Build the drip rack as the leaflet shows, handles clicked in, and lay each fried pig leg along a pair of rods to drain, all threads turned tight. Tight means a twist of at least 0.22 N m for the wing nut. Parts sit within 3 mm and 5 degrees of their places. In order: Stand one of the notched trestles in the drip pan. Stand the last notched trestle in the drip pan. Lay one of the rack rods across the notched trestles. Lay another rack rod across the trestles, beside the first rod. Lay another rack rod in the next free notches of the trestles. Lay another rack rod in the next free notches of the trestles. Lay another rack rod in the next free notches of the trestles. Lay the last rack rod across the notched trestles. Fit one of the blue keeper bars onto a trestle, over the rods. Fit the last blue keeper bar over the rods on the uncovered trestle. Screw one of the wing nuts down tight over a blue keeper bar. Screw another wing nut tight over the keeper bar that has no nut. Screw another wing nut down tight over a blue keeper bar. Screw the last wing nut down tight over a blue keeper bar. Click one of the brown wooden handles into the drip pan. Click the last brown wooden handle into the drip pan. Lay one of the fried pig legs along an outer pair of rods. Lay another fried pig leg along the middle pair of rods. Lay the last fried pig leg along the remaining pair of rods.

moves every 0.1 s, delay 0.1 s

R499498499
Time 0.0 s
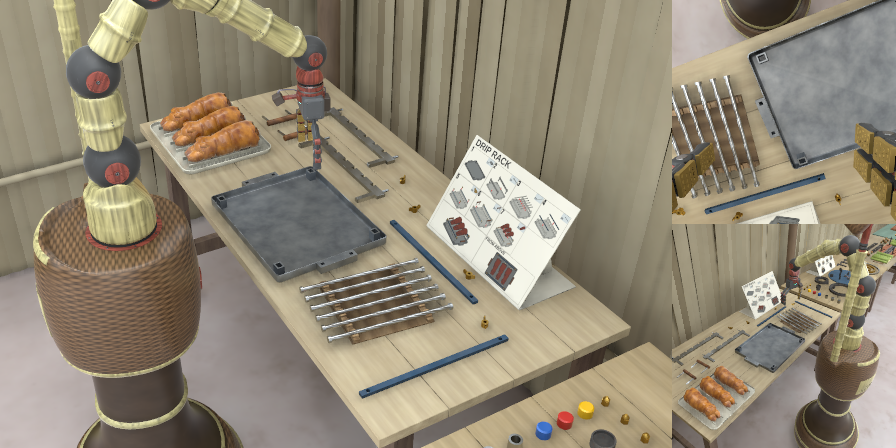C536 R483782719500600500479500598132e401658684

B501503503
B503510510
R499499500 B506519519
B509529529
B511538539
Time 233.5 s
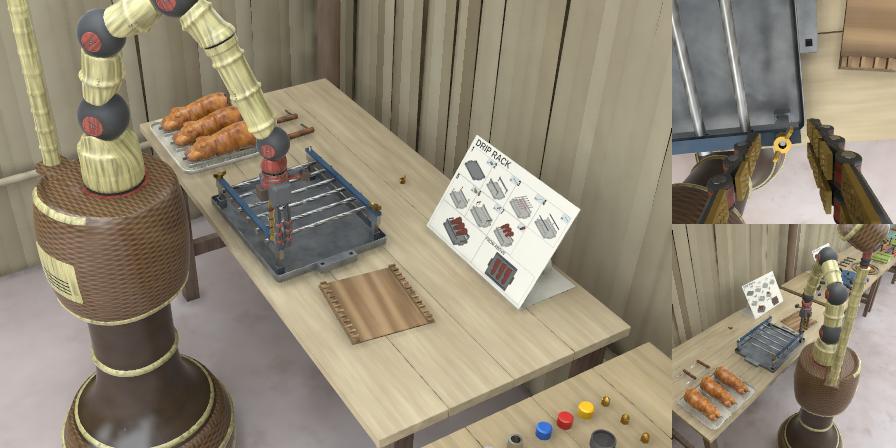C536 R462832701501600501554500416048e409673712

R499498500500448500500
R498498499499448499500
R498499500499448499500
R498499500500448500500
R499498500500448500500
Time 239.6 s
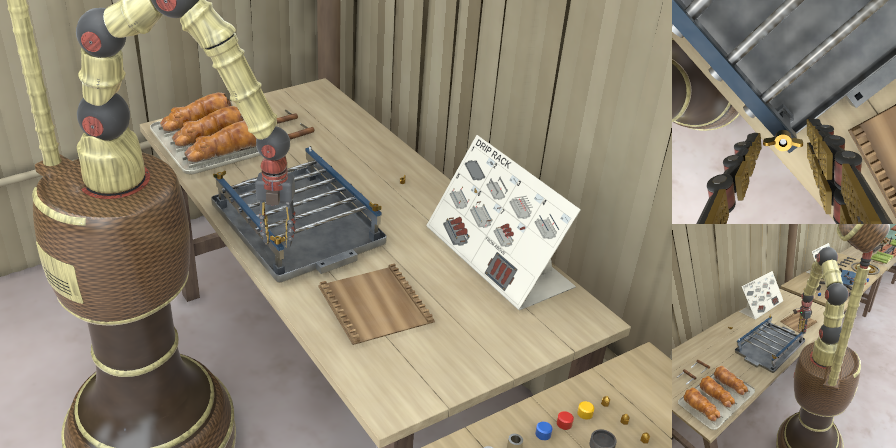C536 R462832701500600500600500499048e409674712

R499499500500443500500
R498499500500443500500
R499499500500443500500
R499498500500443500500
R499498500500442500500
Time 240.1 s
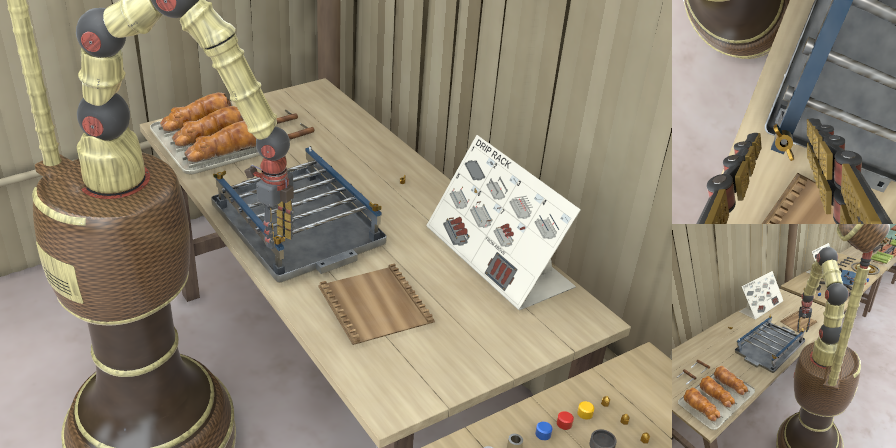C536 R462832701501600500548500588048e409674712

R498498500499442500500
R498498499499443499500
R499498500500443500500
R499499500500443500500
R499499500500443500500
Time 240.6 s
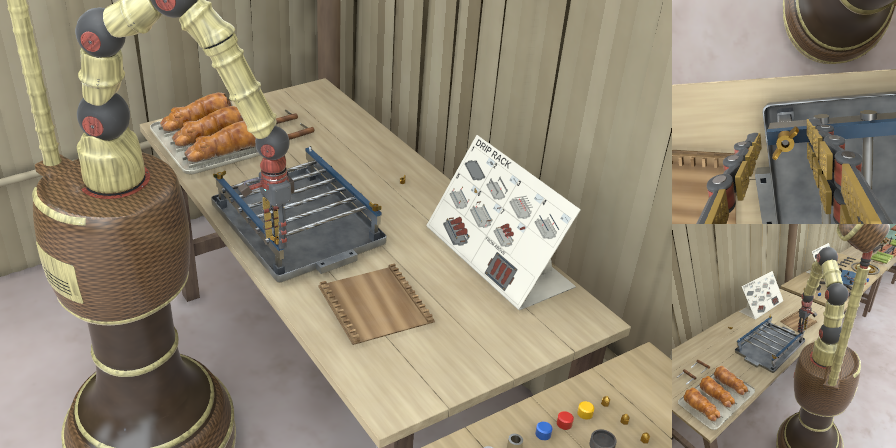C536 R462832701501600500444501583048e409673713

R498499500500442500500
R499498500500442500500
R499498500500443500500
R499498500500443500500
R498498500500447499500
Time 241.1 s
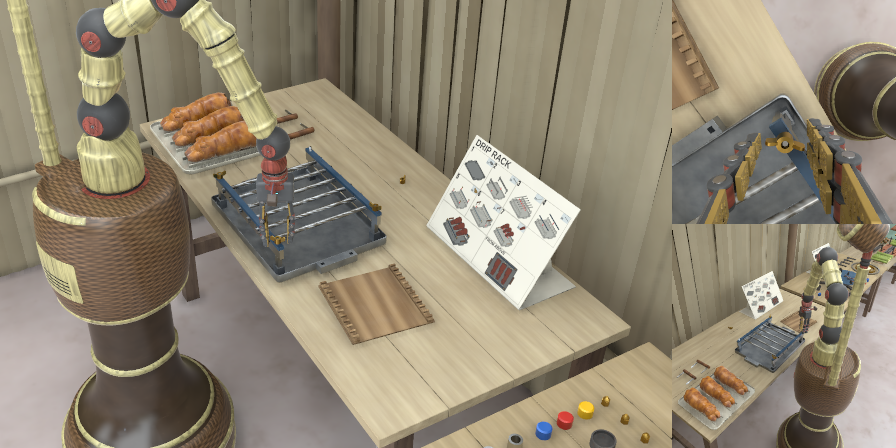C536 R462832701500600500401500489048e409674712

R499498500500467499500
R499499500500488500500
R499499500
hold
R498498500500500500460
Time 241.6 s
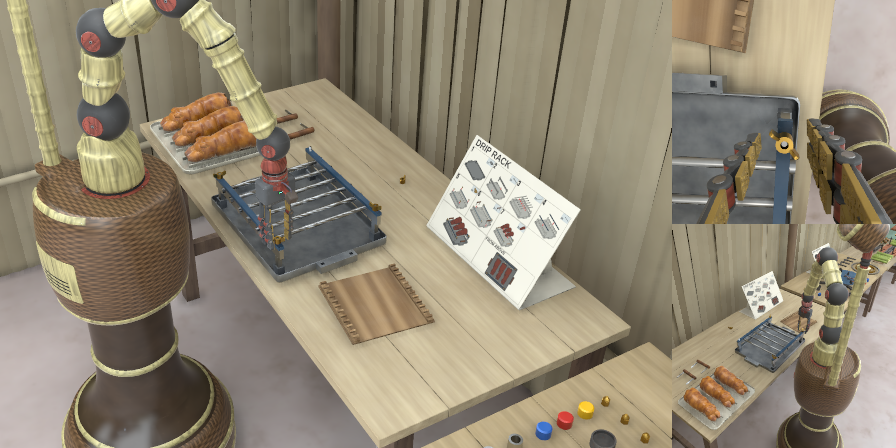C536 R462832701500600500419500441048e409674712

R498498500
R499498500500498499500
hold
R498499500499499500500
hold
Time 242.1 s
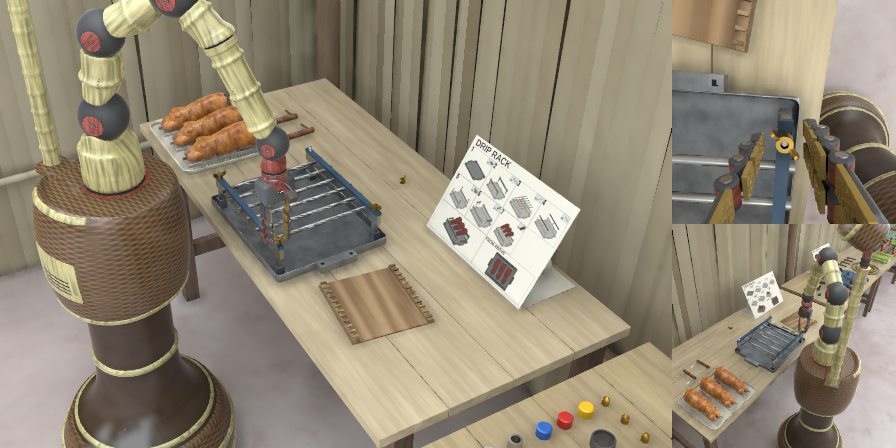C536 R462832701501600500421501439037e409673712

R499498501500501500500
R499498500501506500500
R499498500500513500500
R499498499500531500500
R499498499500549499500
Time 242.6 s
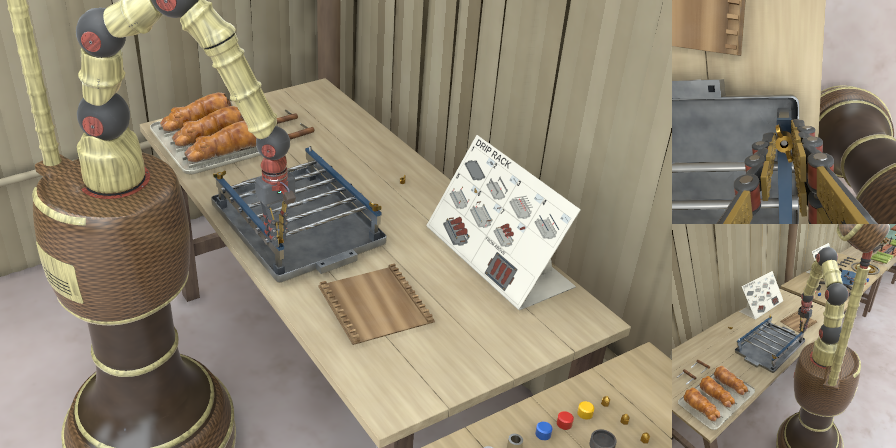C536 R462832701500600500412500452016e409674713

R499498499500558499500
R499498499500559500500
R499498499500559500500
R499498499500559500500
R499498499500559499500
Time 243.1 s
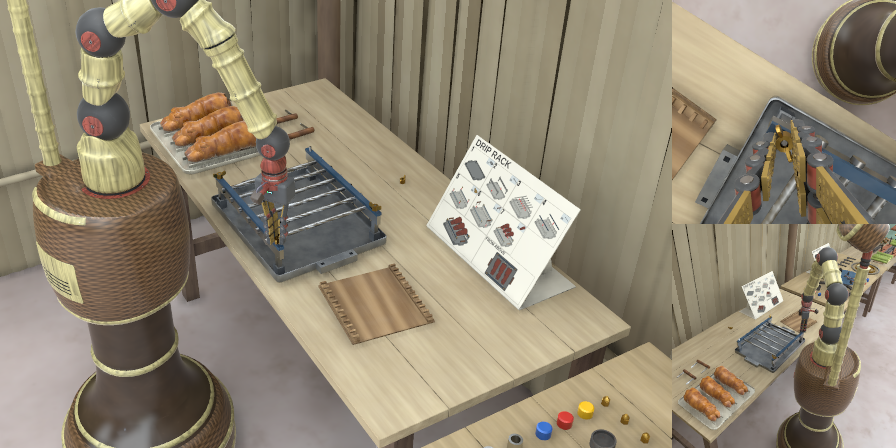C536 R461832701500600500417501555015e409674713

R499498499500558499500
R500498499500558500500
R500498499500559500500
R500498499500559499500
R499498499500559499500
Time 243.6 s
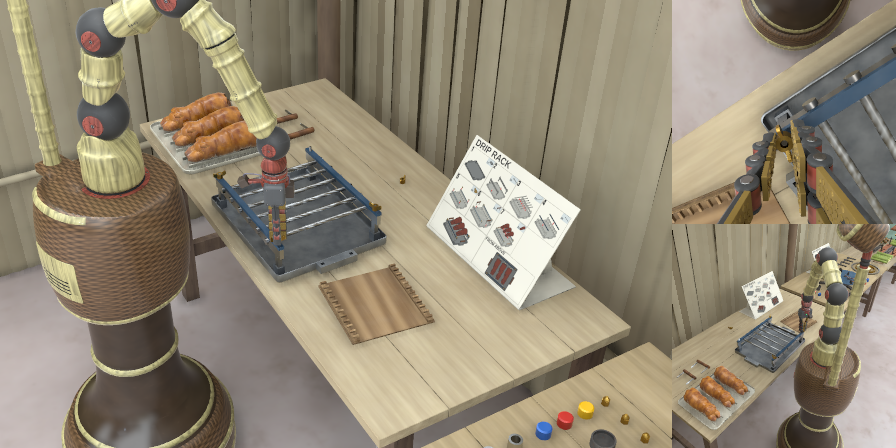C536 R461832701500600499512501599015e409674713

R500498499500559499500
R500498499500559499500
R500498499500558499500
R500498499500558499500
R500498499500559499500
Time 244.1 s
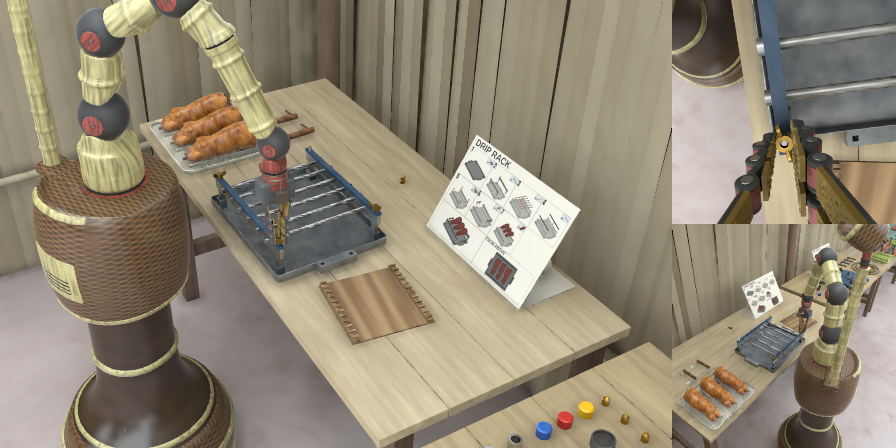C536 R461832701500600500594500533015e409674713

R500498499500559499500
R500498499500559499500
R500498499499559499500
R500498499499559499500
R500498499500559499500
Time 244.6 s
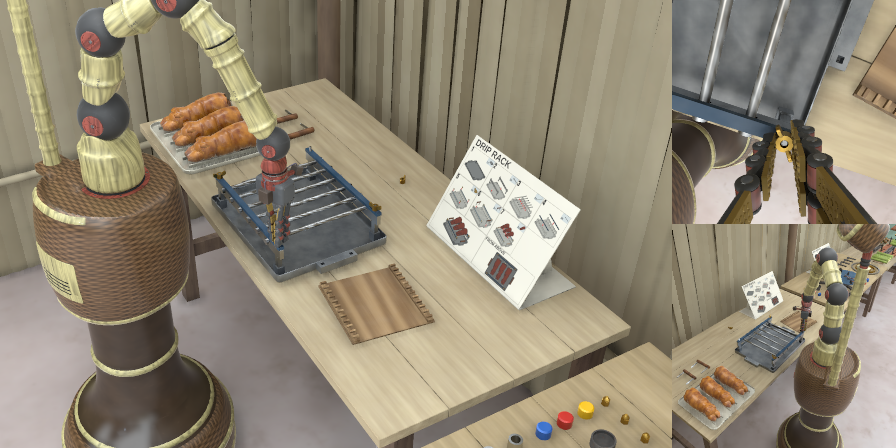C536 R461832701500600500571500430015e409674712

R500498499500558499500
R500498499499554499500
R500498499499534499500
hold
R499498498499502499500
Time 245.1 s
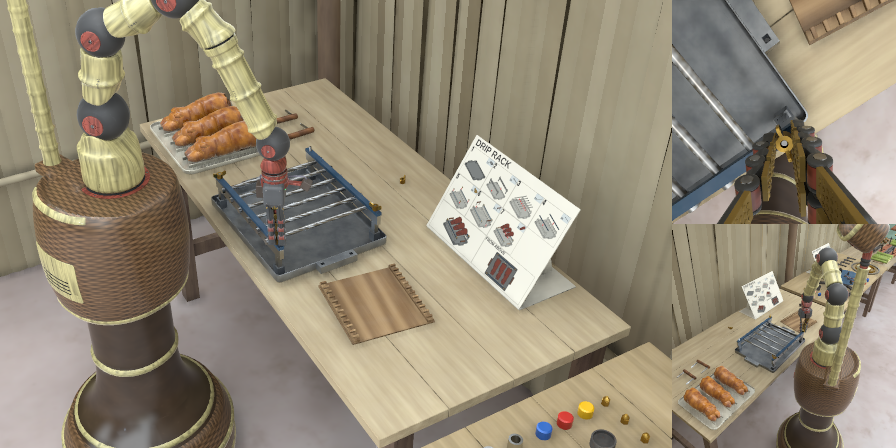C536 R461832701500600500494500400015e409674712

hold
hold
R500498499499499500533
hold
R499498499499498499500
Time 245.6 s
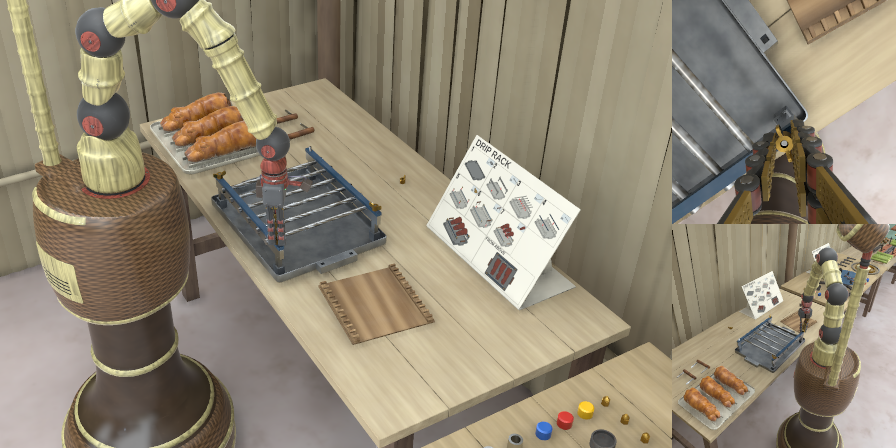C536 R462832701500600500493500400015e409674712

hold
R498499500500497500500
R499498500500496500500
R499498500500491500500
R498497500500484500500
